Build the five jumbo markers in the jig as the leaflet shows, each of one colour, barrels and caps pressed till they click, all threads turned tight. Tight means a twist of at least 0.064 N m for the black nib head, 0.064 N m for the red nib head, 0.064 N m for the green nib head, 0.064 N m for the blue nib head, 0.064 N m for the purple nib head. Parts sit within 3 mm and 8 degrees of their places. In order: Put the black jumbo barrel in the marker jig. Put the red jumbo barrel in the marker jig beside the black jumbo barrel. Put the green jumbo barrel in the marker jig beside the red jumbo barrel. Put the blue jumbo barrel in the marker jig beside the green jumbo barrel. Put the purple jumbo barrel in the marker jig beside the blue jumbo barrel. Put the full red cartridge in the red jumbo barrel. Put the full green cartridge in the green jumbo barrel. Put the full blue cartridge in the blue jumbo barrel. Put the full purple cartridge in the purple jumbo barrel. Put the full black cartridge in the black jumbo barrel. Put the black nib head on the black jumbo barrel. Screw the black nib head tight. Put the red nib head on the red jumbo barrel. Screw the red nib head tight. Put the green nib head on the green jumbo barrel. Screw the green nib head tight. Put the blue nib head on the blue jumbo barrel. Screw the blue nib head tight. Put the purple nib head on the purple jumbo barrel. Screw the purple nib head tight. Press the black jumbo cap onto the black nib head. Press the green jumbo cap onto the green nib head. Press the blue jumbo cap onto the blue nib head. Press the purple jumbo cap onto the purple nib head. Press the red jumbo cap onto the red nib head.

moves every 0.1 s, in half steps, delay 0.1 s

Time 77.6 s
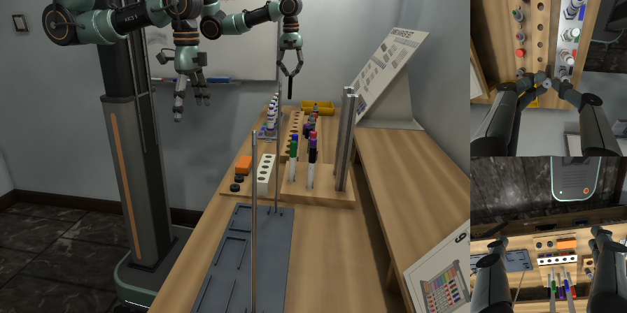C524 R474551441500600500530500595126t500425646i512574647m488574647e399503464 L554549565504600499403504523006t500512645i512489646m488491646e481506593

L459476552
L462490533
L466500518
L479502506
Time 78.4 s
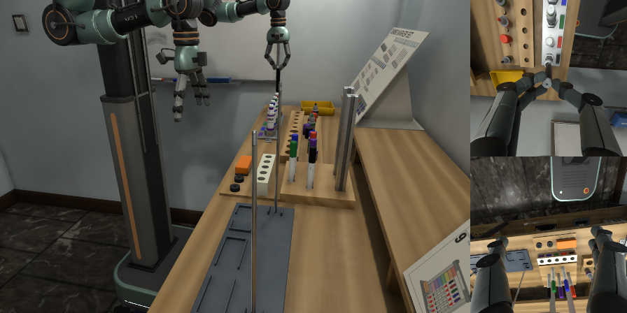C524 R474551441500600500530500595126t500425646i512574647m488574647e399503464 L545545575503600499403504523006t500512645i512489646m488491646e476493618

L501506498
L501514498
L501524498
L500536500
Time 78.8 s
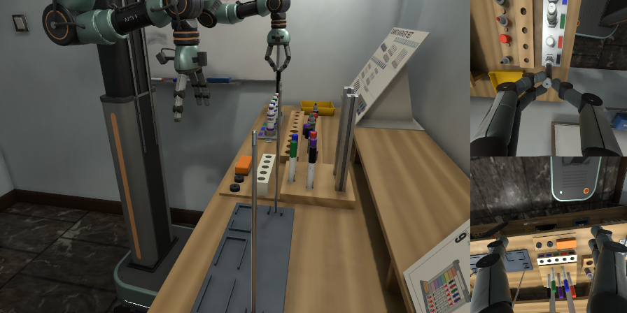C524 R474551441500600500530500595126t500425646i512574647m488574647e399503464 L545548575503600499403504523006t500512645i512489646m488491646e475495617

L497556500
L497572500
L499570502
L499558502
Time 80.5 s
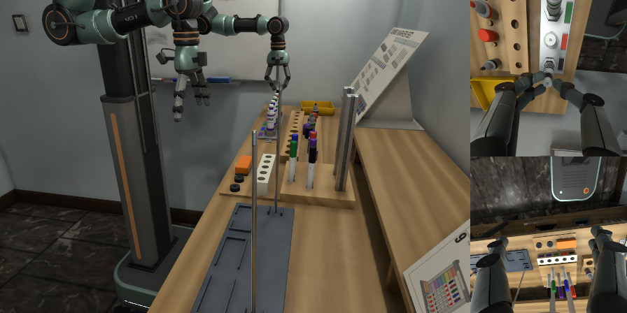C524 R474551441500600500530500595126t500425646i512574647m488574647e399503464 L545565576503600499402504521012t500516645i512486647m488488646e471501607

L567494489500500503500
L585516486
L592526484
L589532481502502501500
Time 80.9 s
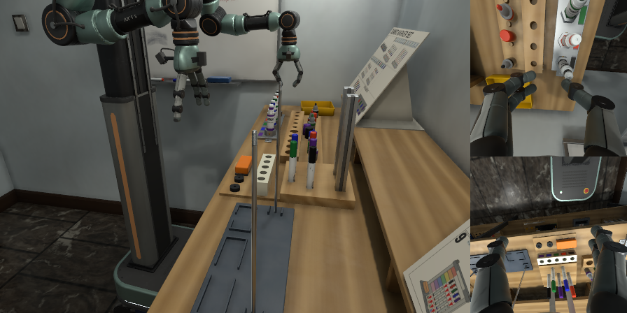C524 R474551442500600500530500595126t500425646i512574647m488574647e399503464 L558563574502600499402502521041t500530645i512471647m488472646e482503600

L585534483
L571534487
L560532488500502500500
L545528491
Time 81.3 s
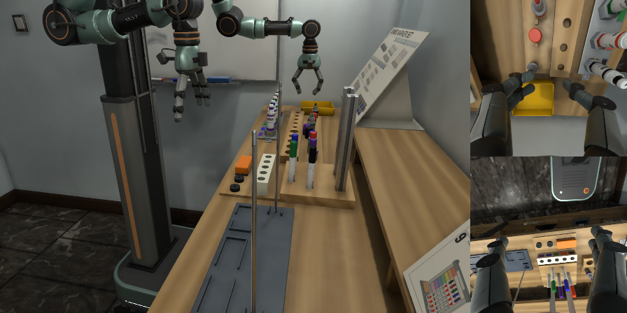C524 R475551441500600500530500595126t500425646i512574647m488574647e399502464 L577571571500600500402501522043t500531645i512470647m488470646e499503587

L531524492
L514514496501500498500
hold
hold
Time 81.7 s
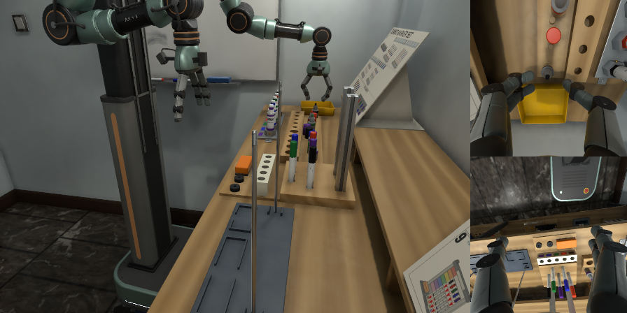C524 R475551441500600500530500595126t500425646i512574647m488574647e399502464 L584576569500600500403500523043t500531645i512470647m488470646e507500581

L497498500500500500500
L499498502
hold
hold
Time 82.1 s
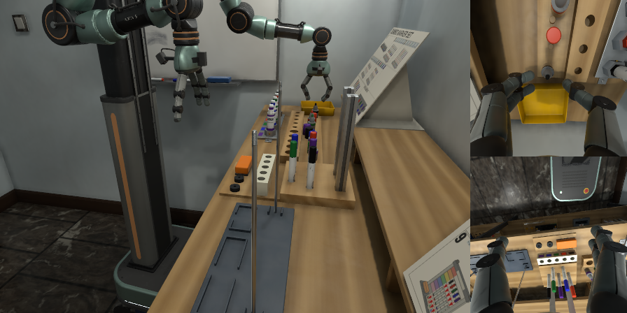C524 R474551441500600500530500595126t500425646i512574647m488574647e399502464 L584576569500600500403500523043t500531645i512470647m488470646e507500581

hold
L497528500t500496500i500505500m500504500
L499558502
L498560499t500496500i500505500m500504500
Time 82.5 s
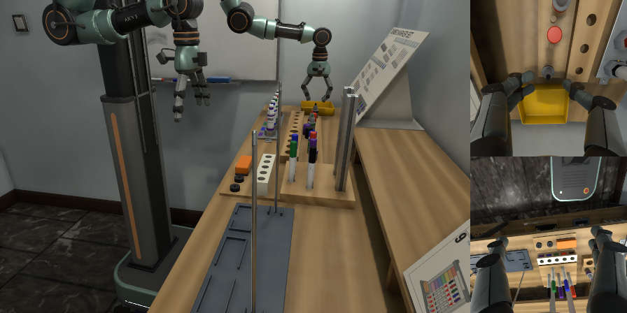C524 R474551441500600500530500595126t500425646i512574647m488574647e399502464 L584579569500600500403500523042t500530645i512471647m488471646e508500580

L498546499t500496500i500505500m500504500
L497526500t500496500i500505500m500504500
L499508502t500496500i500505500m500504500
L497502500t500496501i500505500m500504501
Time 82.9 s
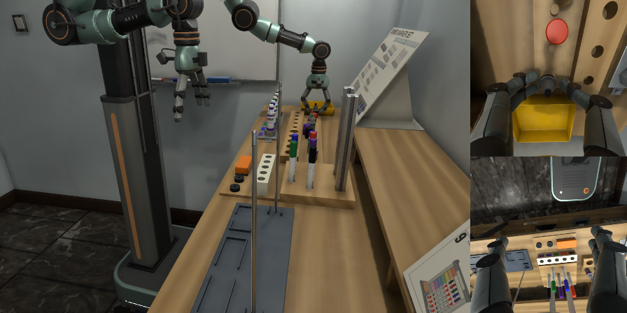C524 R475551441500600500530500595126t500425646i512574647m488574647e399502464 L584589569500600500403500523031t500525645i512477647m488476646e512498576

Lt500496501i500505500m500504501
Lt500495500i500505500m500504500
Lt500494500i500502500m500506500
Lt500499500i500500499m500506500
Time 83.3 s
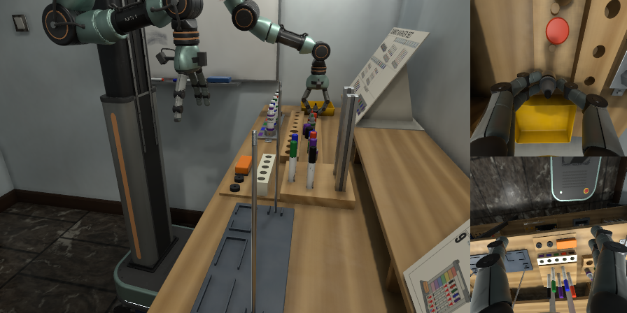C524 R474551441500600500530500595126t500425646i512574647m488574647e399502464 L584590569500600500403500523023t500521646i512482647m488480647e512498576

Lt500498499i500502499m500501499
Lt500494497i500505498m500503498
Lt500491497i500507499m500504498
L498494499
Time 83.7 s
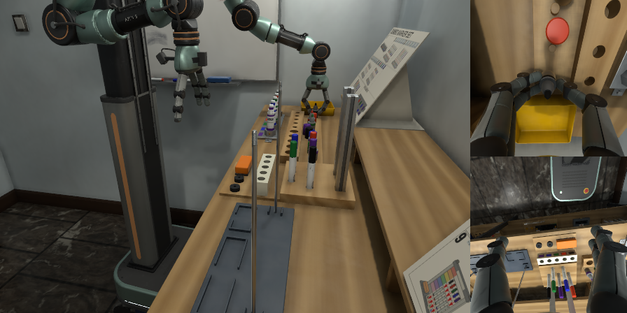C524 R474551441500600500530500595126t500425646i512574647m488574647e399502464 L584590569500600500403500523021t500519646i512482647m488481647e512498576

L497472500t500493498
L493450502500492500500i500507498m500505498
L476446503500458500500
L459452508500420500500t500492497m500506498
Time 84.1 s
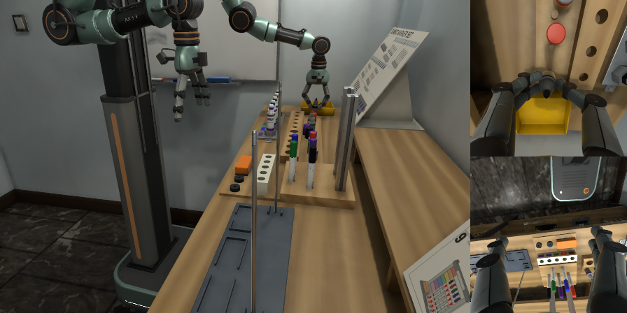C524 R474551441500600500530500595126t500425646i512574647m488574647e399502464 L583583569500600500401500517020t500519646i512482647m488482646e509500578

L451456508500402500500i500508497m500507498
L450458507500400500500t500491497
L450460507502400501500
L448460506500398503500
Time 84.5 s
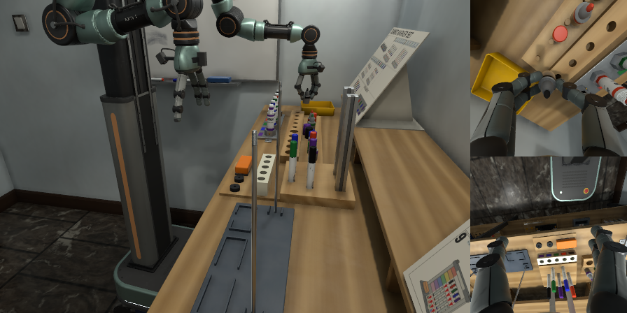C524 R474551441500600500530500595126t500425646i512574647m488574647e399502464 L573574571501600500415501448019t500519645i512483647m488482646e497504586

L450460507499398502500
L448460509500398500500
L447460507502400501500
L447462507499400502500
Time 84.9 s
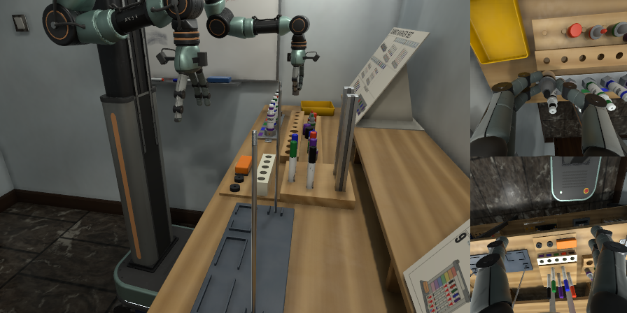C524 R474551441500600500530500595126t500425646i512574647m488574647e399503464 L562565572500600500474500404019t500519645i512483647m488482646e487504594

L445470509500398500500
L441478511500396500500
L445490509499396502500
L457500508499406502500
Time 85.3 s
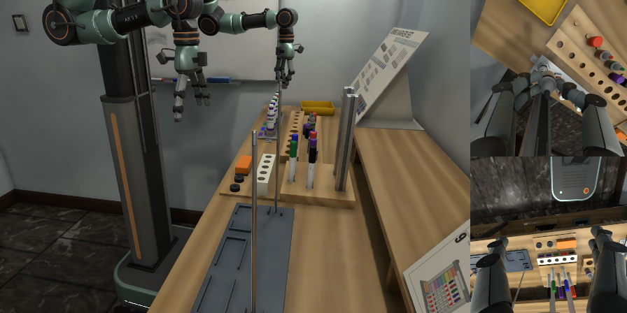C524 R474551441500600500530500595126t500425646i512574647m488574647e399503464 L550560574501600500547500412019t500519645i512483647m488482646e478502604

L473502504502440501500
L492500501502478501500
hold
hold
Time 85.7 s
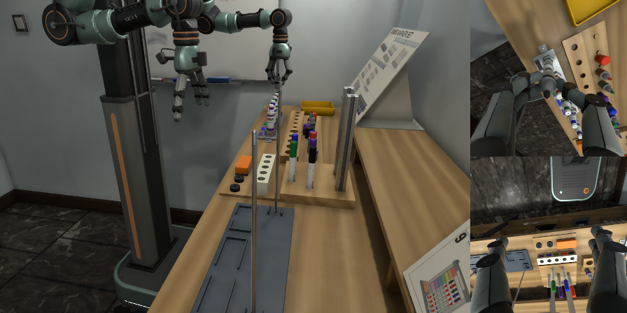C524 R474551441500600500530500595126t500425646i512574647m488574647e399503464 L546560575500600500575500434019t500519645i512483647m488482646e473501607

hold
hold
L497508503
L499518504
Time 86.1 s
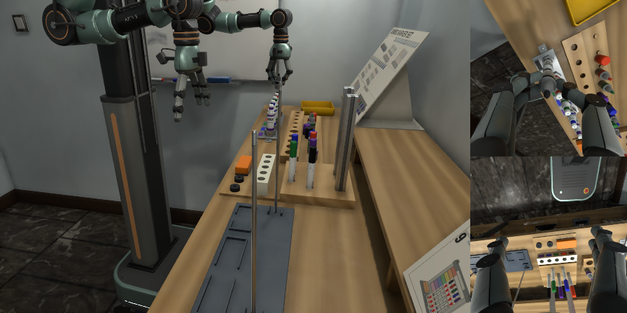C524 R474551441500600500530500595126t500425646i512574647m488574647e399503464 L546560575500600500575500434019t500519645i512483647m488482646e474501607

L500522503
L500520500500508500500
L498516499498546499500
L498512499498588499500
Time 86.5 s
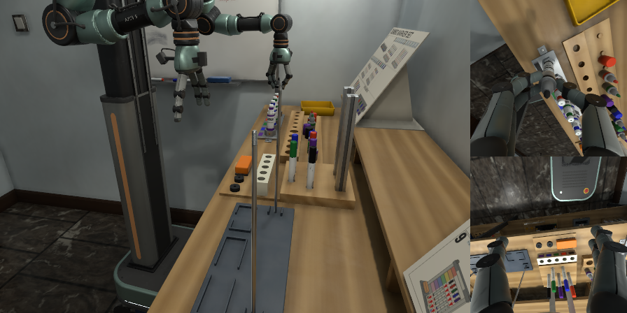C524 R474551441500600500530500595126t500425646i512574647m488574647e399503464 L546565576499600500571500430019t500519645i512483647m488482646e473502605

L497508500501610498500
L497506500501616498500
L496504499500614500500
L497502500500612500500
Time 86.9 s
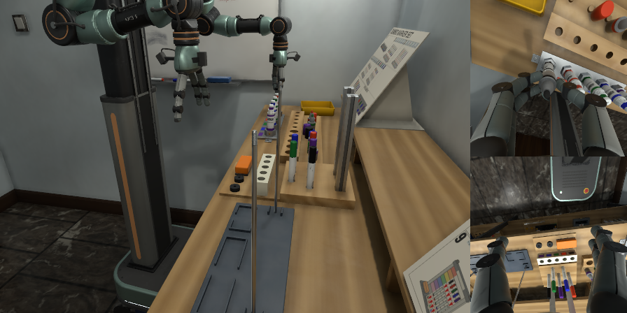C524 R474551441500600500530500595126t500425646i512574647m488574647e399503464 L546567575500600500499500400019t500519646i512483647m488482646e472502604

L497502500500614500500
L496502502500616500500
L496500502500614500500
L499500502499612502500
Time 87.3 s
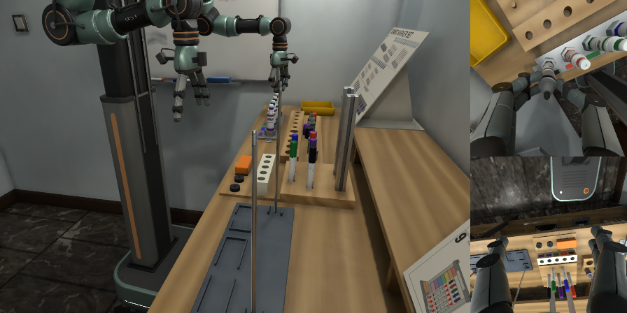C524 R474551441500600500530500595126t500425646i512574647m488574647e399502464 L546567575500600500424500434019t500519646i512483647m488482646e472502604

L499502502499616502500
L499500502500614500500
L499500502500614500500
L499502502500612500500
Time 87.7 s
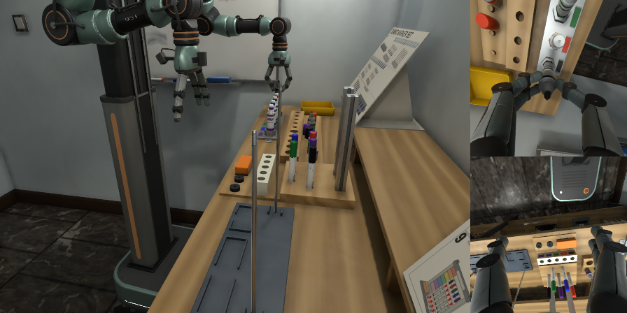C524 R474551441500600500530500595126t500425646i512574647m488574647e399503464 L546567576500600500401500513019t500519646i512483647m488482646e472502605

L500500500498614499500
L498500499498614499500
L500500500500616500500
L500500500500614500500
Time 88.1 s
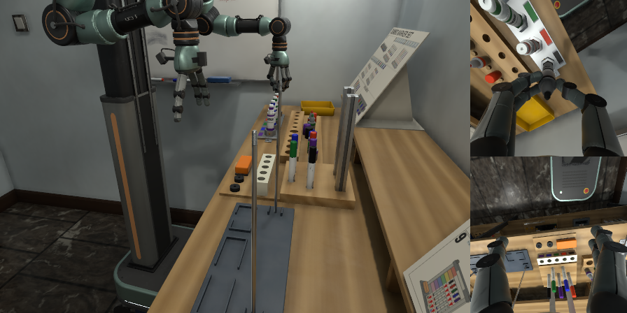C524 R474551441500600500530500595126t500425646i512574647m488574647e399503464 L546567576500600500444500583019t500519646i512483647m488482646e472502605

L500500500500614500500
L500500500500614500500
L500500500500612500500
L500500500500614500500
